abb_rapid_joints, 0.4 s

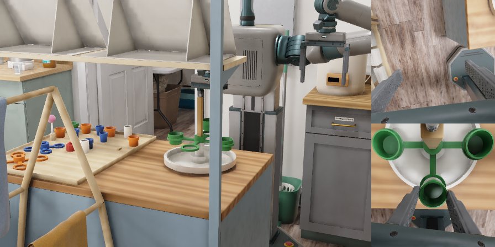R joints 108 15 -105 109 -76 74 97, 506 11 141, -1 0 -100, -11 -99 0, 55. L joints 123 72 -93 122 -66 108 -126, 427 401 303, 0 0 -100, 0 -100 0, 128. Torso joints 725. Base. Camera 2226 708 618, -88 -41 -26, -42 91 0
T_ROB_R: MoveAbsJ [108.3,14.7,-105.5,109.4,-76.2,74.5,96.9], vmax, fine, tool0;
T_ROB_R: g_MoveTo 54.6;
T_ROB_L: MoveAbsJ [122.8,71.6,-93.4,121.6,-66.0,107.8,-126.4], vmax, fine, tool0;
T_ROB_L: g_MoveTo 128.0;
Set_torso [725.0];
Set_base [0.0,0.0,0.0];

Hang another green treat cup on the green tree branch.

T_ROB_R: MoveAbsJ [106.6,14.6,-106.7,110.0,-78.9,72.8,98.1], vmax, fine, tool0;
T_ROB_R: g_MoveTo 44.9;
Set_base [0.1,0.0,0.0];
